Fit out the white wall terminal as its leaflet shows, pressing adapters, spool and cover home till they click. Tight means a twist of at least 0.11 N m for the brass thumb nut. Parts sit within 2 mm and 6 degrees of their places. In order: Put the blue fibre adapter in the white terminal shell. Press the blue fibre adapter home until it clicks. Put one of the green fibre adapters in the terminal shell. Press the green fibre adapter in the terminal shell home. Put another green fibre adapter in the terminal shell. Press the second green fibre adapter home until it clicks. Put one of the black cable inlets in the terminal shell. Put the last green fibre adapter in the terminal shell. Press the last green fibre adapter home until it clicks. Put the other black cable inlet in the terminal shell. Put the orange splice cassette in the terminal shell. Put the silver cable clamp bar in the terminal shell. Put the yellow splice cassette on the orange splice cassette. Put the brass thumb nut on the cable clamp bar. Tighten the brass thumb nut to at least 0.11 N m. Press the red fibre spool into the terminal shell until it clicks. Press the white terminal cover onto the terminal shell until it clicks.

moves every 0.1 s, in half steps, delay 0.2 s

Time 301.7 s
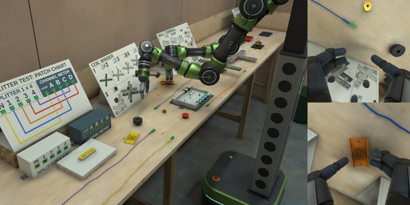C529 R525694679499599515510515402049t500467634i512533636m488533636e612631671 L490677594500600500488500401054t500536634i512465635m488465636e574646598

R502516499t500502496i500498496m500498496
R503512501t500501500i500499500m500499500
R503508501t500503499i500497499m500498499
R503506501t500500499i500500499m500501500
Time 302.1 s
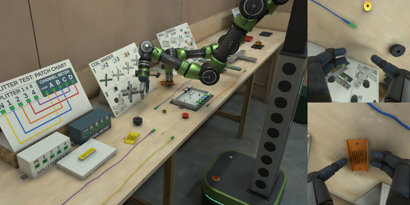C529 R525698679499599515510515402049t500466632i512533633m488533633e611630671 L490677594500600500488500401054t500536634i512465635m488465636e574646598

Rt500502498i500498499m500499499
Rt500504498i500497499m500497499
Rt500503498i500498499m500498499
Rt500505497i500496498m500496498
